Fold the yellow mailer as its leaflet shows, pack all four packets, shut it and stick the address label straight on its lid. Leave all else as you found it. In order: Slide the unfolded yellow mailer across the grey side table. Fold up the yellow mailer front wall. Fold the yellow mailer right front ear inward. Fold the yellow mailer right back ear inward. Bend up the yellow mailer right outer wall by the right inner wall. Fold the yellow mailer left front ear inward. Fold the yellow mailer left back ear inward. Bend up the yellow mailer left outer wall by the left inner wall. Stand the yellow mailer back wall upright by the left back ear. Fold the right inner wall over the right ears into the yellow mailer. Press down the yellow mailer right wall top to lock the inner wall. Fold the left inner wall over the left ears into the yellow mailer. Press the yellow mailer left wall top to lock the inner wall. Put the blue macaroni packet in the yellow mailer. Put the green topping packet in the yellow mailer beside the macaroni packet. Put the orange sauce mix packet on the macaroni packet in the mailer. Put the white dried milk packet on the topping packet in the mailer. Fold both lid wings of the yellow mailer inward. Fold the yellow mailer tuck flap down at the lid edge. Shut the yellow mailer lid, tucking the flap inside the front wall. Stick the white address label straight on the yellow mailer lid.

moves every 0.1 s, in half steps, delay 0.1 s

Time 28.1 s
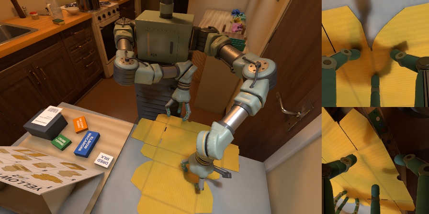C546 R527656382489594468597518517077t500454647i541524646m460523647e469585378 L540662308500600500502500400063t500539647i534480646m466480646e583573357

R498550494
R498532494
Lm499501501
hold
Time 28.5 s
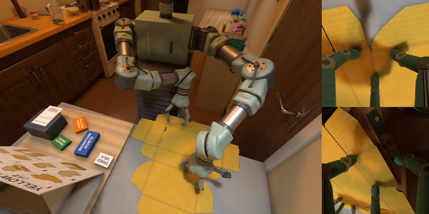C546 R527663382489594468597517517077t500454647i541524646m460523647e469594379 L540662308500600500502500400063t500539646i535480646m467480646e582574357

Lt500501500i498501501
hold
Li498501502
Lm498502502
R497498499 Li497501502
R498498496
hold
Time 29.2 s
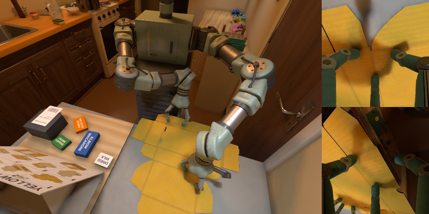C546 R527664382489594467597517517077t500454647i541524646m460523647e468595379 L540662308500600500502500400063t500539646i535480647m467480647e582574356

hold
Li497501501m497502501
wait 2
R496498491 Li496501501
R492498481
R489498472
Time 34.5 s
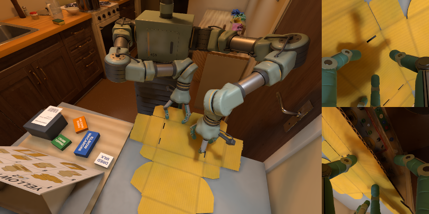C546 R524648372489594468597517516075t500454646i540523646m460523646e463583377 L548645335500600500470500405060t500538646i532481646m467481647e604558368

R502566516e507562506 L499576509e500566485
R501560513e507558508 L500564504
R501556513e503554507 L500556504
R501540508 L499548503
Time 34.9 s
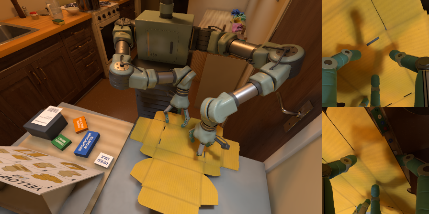C546 R525657375489594468597517516076t500454646i540523646m460523646e464591378 L548655337500600500468500405060t500538646i532481646m467481647e605566366

L499544503
L499530503
L499518503
hold
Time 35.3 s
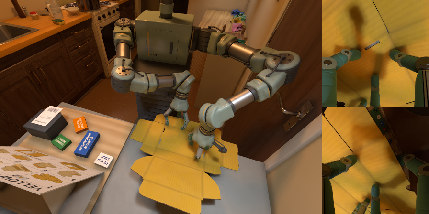C546 R525664376489594468597517516076t500454646i540523647m460523646e464596379 L548662337500600500468500405060t500538646i533481646m468481646e604571366

Lm499500501
Li499500501
Lm498501501
hold
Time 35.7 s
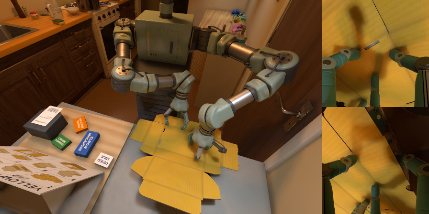C546 R525664376489594468597517516076t500454646i540523647m460523646e464596379 L548662337500600500468500405060t500537646i533480646m468480646e604571365

L502518504i499501502
R498500501e501502502 Lt500501501e497510497
Re501502502 Li498501502m498501502e496508495
Re500502504 Lm497501502e496506495
Re500500504 Le495504493
Re500500506 Le493502494
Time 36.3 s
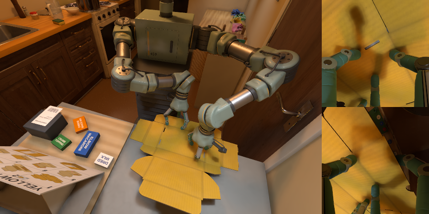C546 R525664376489594468597517516076t500454646i540523647m460523646e464596379 L548662337500600500468500405060t500537647i533481646m468481646e603570365

Re499500509 L501520502t500501500e493500492
Re500498511 Le491498493
Re498496512 Lt500502500e490496491
Re499496513 Li498501501e488496492
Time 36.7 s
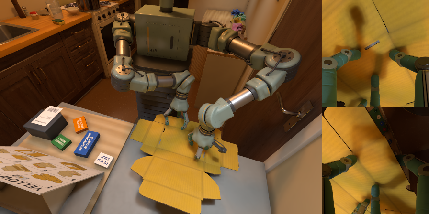C546 R525664376489594468597517516076t500454646i540523647m460523646e464596380 L548662337500600500468500405060t500537647i533481646m468481646e603568364

Re500496515 Lm496502501e488494492
Re498492516 Le486494493
Re499492518 Li498502501e486494493
Re499490520 Lm496502502e484494493
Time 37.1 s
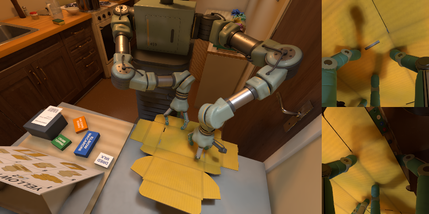C546 R525664376489594468597517516076t500454646i540523647m460523646e464595382 L548662337500600500468500405060t500538647i533481646m468481646e601565363

Re500490522 Li499502502e485494495
Re500488522 Le483494496
Re500486522 Le481494497
Re503486523 Lt500499500e481496497
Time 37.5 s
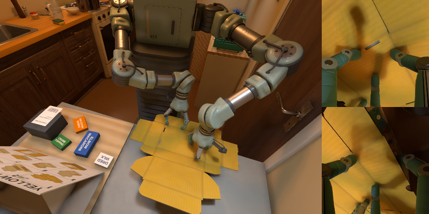C546 R525664376489594468597517516076t500454646i540523647m460523646e464593385 L548662337500600501468501405060t500539647i533481647m468481647e599562362

Re503484523 Li499502501e482496499
Re503482523 Le481496501
Re505480524 Le481496501
Re505478524 Le479498502
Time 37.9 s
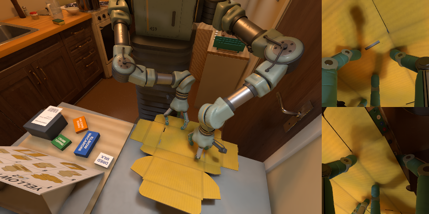C546 R525664376489594468597517516076t500454646i540523647m460523646e464590388 L548662337500600501468501405060t500538647i532481647m467481647e597559362

Re506480521 Lm496503501e482500503
Re506480519 Lt500499500e482502503
R501498502e506484515 Li500502501e484504504
Re505486513 L500518504e486506503
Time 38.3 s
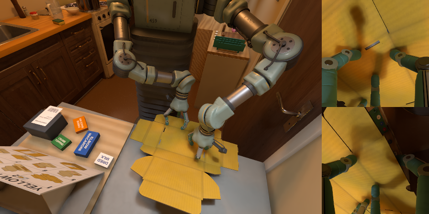C546 R525664376489594468597517516076t500454646i540523647m460523646e465587391 L548662337500600501468501405060t500538647i532481647m467481647e594556362

Re505488511 Le489508505
hold
hold
hold
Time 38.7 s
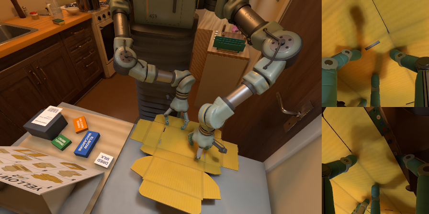C546 R525664376489594468597517516076t500454646i540523647m460523646e465585393 L548662337500600500468501405060t500538647i532481647m467481646e593555362

hold
R497496499 L499518503
R496496495 L497518497498502501500 B498499502
R493496488500502500500 L492518490i501502501m495503502 B496498505
R490496480500504500500 L486518482498504501500 B493497508
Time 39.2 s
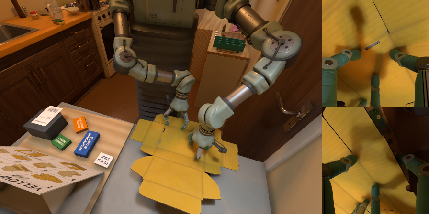C546 R525664376489594468597517517076t500454646i540523647m460523646e465585393 L548662337500600500468500405060t500538647i532481647m467481646e593555362

R485496474500506500500 L480518473498506501500 B490496511
R485496467500506500500 L476518467498506501500 B487495513
R480498463500508500500 L473518461498508501500t500498500i501501501 B486494515
R481498460500508500500 L471518460500508500500 B486494516
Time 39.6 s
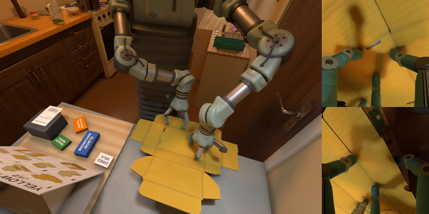C546 R525664377489594468597517517077t500454646i540523647m459523647e466584395 L549662338500600500468500405059t500538647i532483646m467483646e592556368

R479498459500508500500 L470518458500508500500i501498501m496499501 B487495515
R481498460500508500500 L473518461499508498500i502496502m496498502 B488495514
R484498466 L477518466m496497502 B490496511
R486498471500504500500 L481518475i502496502m496497502 B492497509
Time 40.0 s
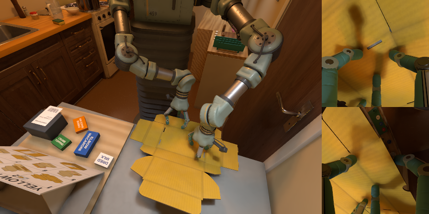C546 R526664377489594468597517517077t500454646i540523647m459523646e466583398 L549662338500600500468500405057t500536647i532484646m467484646e588558375

R490498480 L488518486500502500500t500501500i503495502m496496502 B495498505
R495498489500502500500 L493518494
R498498494 L497518499498502501500t500502500m496497502
Li502496502
